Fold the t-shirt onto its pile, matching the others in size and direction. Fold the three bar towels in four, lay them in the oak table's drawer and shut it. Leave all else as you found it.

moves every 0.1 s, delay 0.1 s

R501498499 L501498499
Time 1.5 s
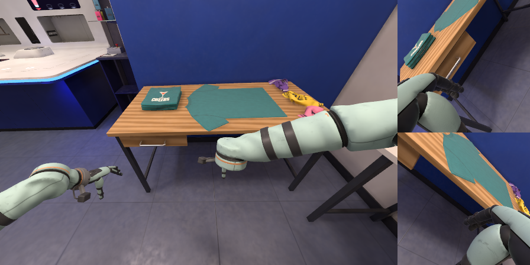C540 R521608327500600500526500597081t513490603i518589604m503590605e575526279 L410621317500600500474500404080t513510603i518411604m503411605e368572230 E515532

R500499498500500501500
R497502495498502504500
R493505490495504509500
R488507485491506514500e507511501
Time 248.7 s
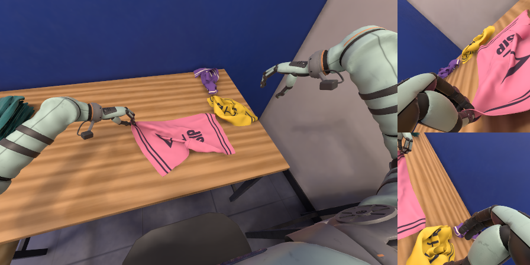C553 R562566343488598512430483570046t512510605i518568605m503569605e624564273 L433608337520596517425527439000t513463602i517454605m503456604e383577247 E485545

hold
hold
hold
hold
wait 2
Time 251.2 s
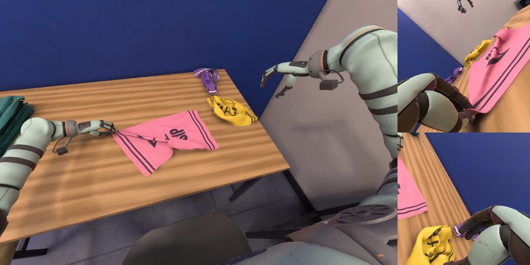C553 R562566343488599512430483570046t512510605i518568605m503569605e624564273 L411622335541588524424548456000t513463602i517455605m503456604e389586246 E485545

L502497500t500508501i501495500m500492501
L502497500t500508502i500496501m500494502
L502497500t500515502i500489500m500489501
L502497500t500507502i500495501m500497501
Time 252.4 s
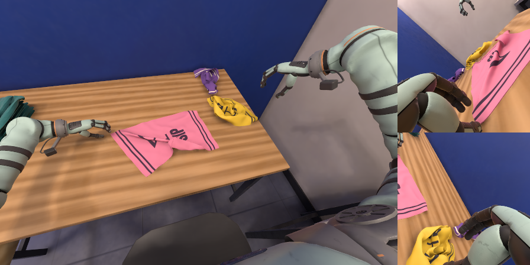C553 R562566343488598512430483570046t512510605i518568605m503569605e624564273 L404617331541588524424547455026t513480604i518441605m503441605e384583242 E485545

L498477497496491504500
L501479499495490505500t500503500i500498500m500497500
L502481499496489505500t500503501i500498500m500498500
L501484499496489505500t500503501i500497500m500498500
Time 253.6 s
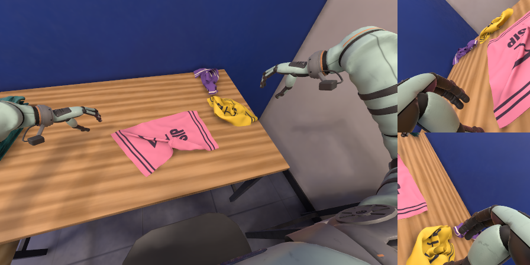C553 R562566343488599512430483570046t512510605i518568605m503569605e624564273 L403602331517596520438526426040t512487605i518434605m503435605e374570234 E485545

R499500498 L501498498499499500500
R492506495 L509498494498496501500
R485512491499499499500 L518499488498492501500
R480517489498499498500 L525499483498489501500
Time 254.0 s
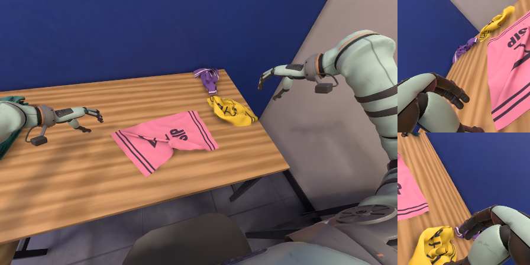C553 R558569341488599511430484569046t512510605i518568605m503569605e623565273 L407602328515597519443524422040t512487605i518434605m503435605e372568231 E485545

R476521487498499498500 L530500481497487501500t500502500i500498500m500498500
R473525486498498498500e493513507 L534501479496486502500t500504500i500496500m500496500
R472528487498498498500e490516509 L536501477495485502500
R472530487498498498500e489517509 L537502476495484501500
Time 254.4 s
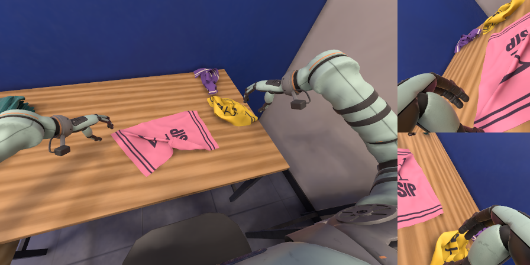C553 R547581336492599508428489568046t512510605i518568605m503569605e621569276 L421603319508598516460517410045t512490605i518431605m503432605e371564229 E485545

R472532486497498498500e488518509 L537503475495483501500
R472533486497498498500e485521509 L538504474495483502500
R473533487498498498500e483524507 L537505475495483501500
R475534488498498498500e482525505 L536509475495484500500
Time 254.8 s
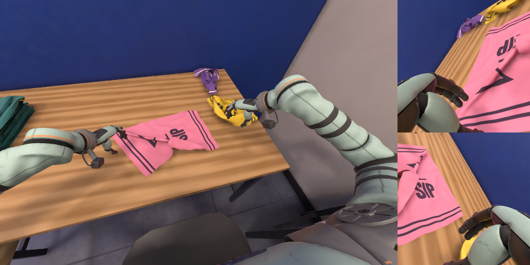C553 R535596330496600504426494567046t512510605i518568605m503569605e615578279 L438606308502599510484510402047t512491605i518431605m503431605e374570235 E485545

R477533489498498498500e482525504 L534513475495486500500
R479531491499499498500e482524502 L531516477495487500500
R482529492499499498500t500499500i500501500m500501500e483522500 L527518479495488500500
R485525492 L524517482496490501500
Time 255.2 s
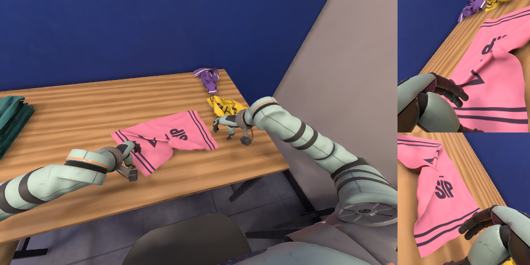C553 R525611326499600501424499565046t512510605i518568605m503569605e607589280 L451613298501600503505503400047t512491605i518431605m503431605e384582244 E485545

R488521494499499499500 L519514485497492501500
R493511496499499499500 L511507491498496500500
R497502498 L503501496499499500500
hold
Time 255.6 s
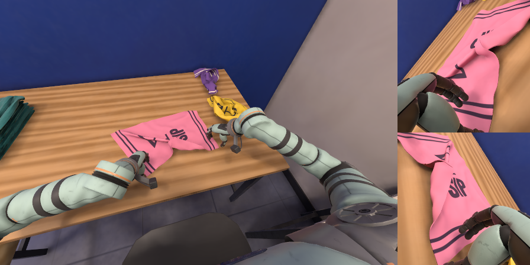C553 R522617325500600500423500564047t512509605i518569605m503569605e604592280 L457617294500600500512500401047t512491605i518431605m503431605e389587247 E485545

hold
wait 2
R501498499
hold
hold
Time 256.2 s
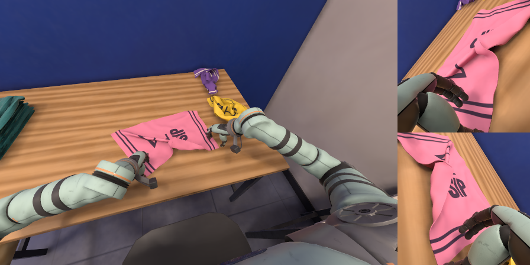C553 R522617325500600500423500564047t512509605i518569605m503569605e604592280 L457617294500600500512500401047t512491605i518431605m503431605e389587247 E485545

R500499500
hold
hold
R500502499 L500503499
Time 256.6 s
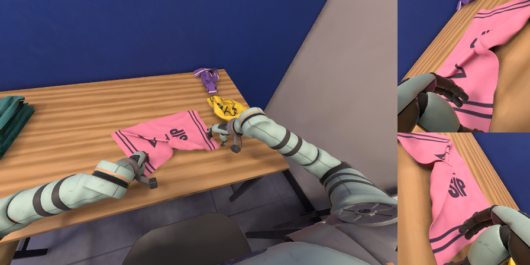C553 R522617325500600500423500564047t512509605i518569605m503569605e604592280 L457617294500600500512500401047t512491605i518431605m503431605e389587247 E485545

R500506499 L500507499
R500508499 L500509499
R500509498 L500510499
R500509499 L500509499
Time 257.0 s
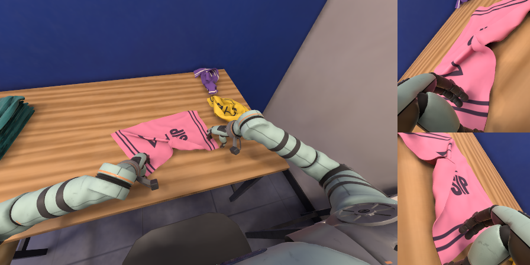C553 R522621325500600500423500564047t512509605i518569605m503569605e604594278 L457622294500600500512500401047t512491605i518431605m503431605e390589245 E485545

R500508499 L500507499
R500505499 L500504499
R500502499t500502500i500498500m500498500 L500502499t500498500i500502500m500502500
R499500500t501505500i500497500 L500500500t501494500i500503500
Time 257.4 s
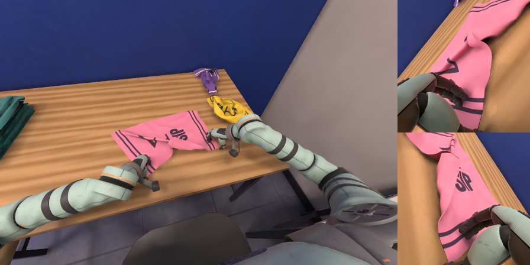C553 R522624325500600500423500564047t512510605i518569605m503569605e603596277 L457624294500600500512500401047t512490605i518431605m503431605e390590244 E485545

R498499500t500502500i500498500 L500500501t500497500i500502500
R498499501t500502500i500498500 L500500502t500497500i500502500
R498499501t500508499i500494500m500497500 L500500502t500492499i500506500m500503500
R498499501t500504500i500496500m500496500 L499500502t500497500i500504500m500504500
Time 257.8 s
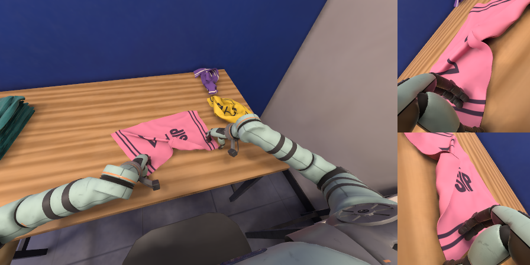C553 R521624326500600500423500564040t513513605i518566605m503566605e603596277 L457624296500600501512501401039t513486605i518434605m503434605e390590245 E485545

R498499501m500499500 L499500502t500495499m500502500
R498499501t501509499i500494499m500496500 L499500502t501490498i500508499m500504499
R498499501t501516496i499489498m500494499 L500499501t501482496i500512498m500506499
R497499501t501519495i499488498m500493499 L500499501t501483496i500512498m500507499
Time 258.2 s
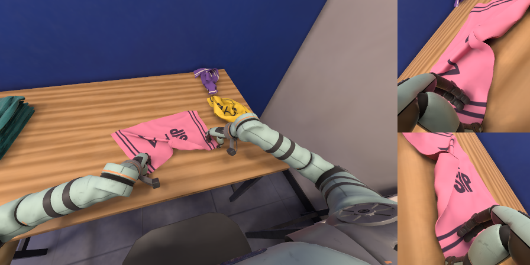C553 R520624327500600500423500564025t513523604i518558604m503562605e602596278 L457624297500600500512500401022t513475603i518442605m503439604e390590245 E485545

Rt501515496i499490498m500493499 L499499502t501487496i500510498m500507499
R498498501i500493498m500494499 L499498502t501492497i499507498m500506499
R498498501t500505499i500495499m500495500 L500498502t500495499i499505499m500505500
R498498500t500504499i500495499m500495500 L500498502t500496500i500505499m500504500
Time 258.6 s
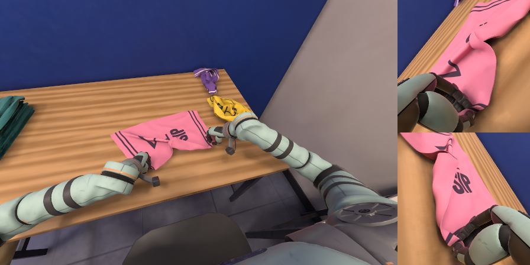C553 R520624327500600500423500564003t514536600i517549603m503554603e601596279 L456624298500600500512500401002t514464600i517451603m503447603e390589245 E485545

R498498500t500505499i500494499 L499499502t500495499m500503500
R498499501t500506498i500493498m500496499 L499499501t501494498i500507498m500504499
R498499501t500507498i500493498m500497499 L500498501t501493498i500508498m501504499
R497498501t501508497i500492497m500497499 L500498502
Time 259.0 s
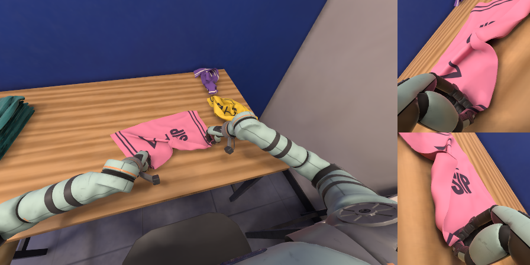C553 R519624328500600500423500564000t513537601i517548603m503549603e600596280 L456624299500600500512500401001t514463601i518451604m503449604e390589246 E485545

R497498501i500492498 L500499503t500492497m500504499
Rt502508497m500498500 Lt500491497i499509497
Ri499491497m500498500 Lm500505499
Rt502509497m500498500
Ri499491497m500497500 Lt501490496i499510496
Lm500505498
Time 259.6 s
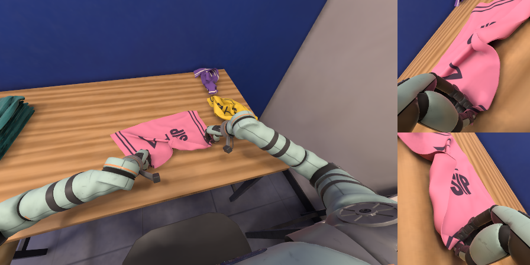C553 R518624329500600500423500564000t512538601i518547604m503547604e599596280 L456624300500600500512500401000t514464602i517451604m504451604e390589246 E485545

Rt503509496i499490496
Rt503510496m500497499
Ri499490496 Lt501489496
hold
R500498500i500489496m501497499 L499498500i500511496
R499492502501501501500 L496492503501500500500
R497485503501503501500i499489496 L493486506501501500500
R497480504501504501500t503511496m500496499e495498508 L490482508502501500500m500505498
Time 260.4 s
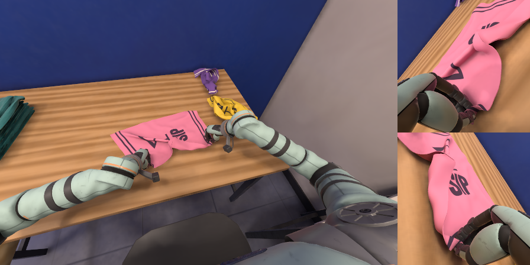C553 R518622329499600501424499565000t512538602i519547605m504546604e599595282 L455622301500600501512501401000t514463602i518451605m503451605e389587247 E485545

R497478506502504502500 L489480510503501500500
R496476507502504502500 L488478511503502500500
R495475508502504502500i499488495 L487476512502502501500
R495474510502504502500t503512495m501496498 L486475514502501501500t501488495m501505498
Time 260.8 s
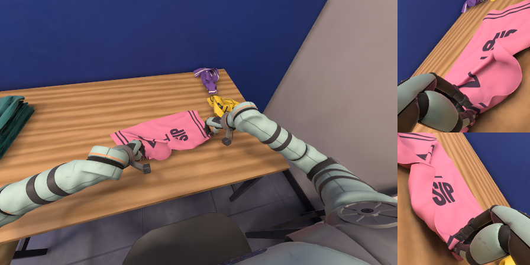C553 R516612333497600503429496570000t511538602i518547605m503546604e597593286 L450613306500600504509504401000t514463602i518451605m503451605e385580247 E485545

R495472512502503501500 L485474515502501500500
R494471513502503501500 L484473515502501500500
R493471515502503501500m500495498 L482472516503501500500i499512496
R493470516502503502500 L482471517503501500500
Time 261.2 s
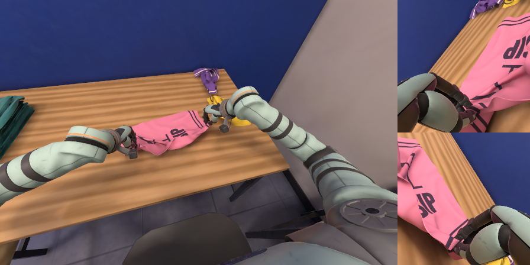C553 R513601338495600506432492573000t512538602i518547605m504546604e593587294 L443602313500600507507507401000t514463602i518451605m504452605e381572248 E485545

R493470517502504502500e486487517 L482470518503500500500
R493470518502504501500e485487517 L482470519502500500500m500505498
R493470519502503502500 L482470519502501501500
R493471520502504502500 L483470520503501501500
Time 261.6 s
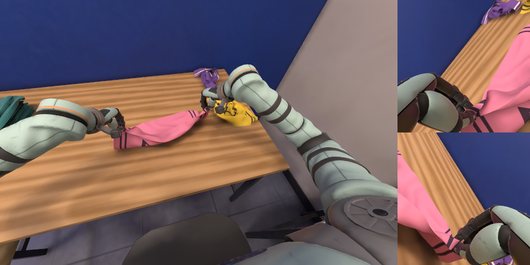C553 R510588347493599509437489577000t511538602i518547605m503546604e588580302 L435590322500599511506511401000t514464603i517451605m504452605e379564249 E485545

R493471519502504501500 L483471520503501500500m500505498
R493471519502503501500 L484472520503501500500i500512495
R493472520502503502500 L485471521503500500500
R493473520503504502500 L486472522i499512495
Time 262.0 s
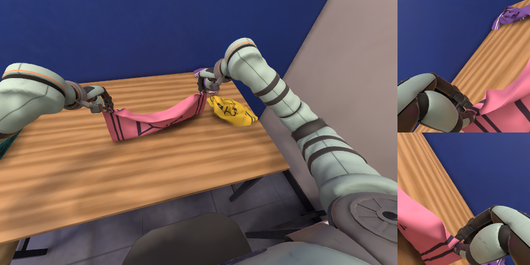C553 R507576356492599511441486580000t511538602i518547605m503546604e582572308 L427577331500599514505514401000t514464603i518452605m503452605e379558251 E485545

R494474519503504501500 L488474522502500500500t500487494m500506497
R494476519502503501500 L489475521503500500500
R494477519502503501500 L489476520503500501500
R494478518502503501500 L490477520503500501500
